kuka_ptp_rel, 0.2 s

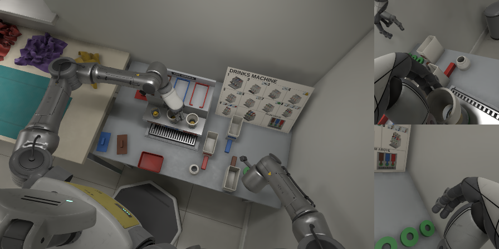R joints 97 76 -124 111 -131 54 -69, 563 -408 223, 0 0 -100, 82 -58 0, 66, tips 12 10 134, 26 92 136, 7 92 136, -11 44 71. L joints 62 48 -63 106 100 -62 -39, 567 73 232, -3 1 -100, 21 98 1, 51, tips 13 -16 134, 26 -83 136, 7 -84 135, -11 -47 60. Torso joints 782. Base. Camera 258 -215 1271, 27 19 -94, 56 -83 0

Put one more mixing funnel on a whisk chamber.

R: GRIP(65.9)
L: PTP_REL {A1 -0.17, A2 -0.14, A3 -0.07, A4 -0.28, A5 -0.10, A6 0.06, A7 -0.26}
L: GRIP(36.4)
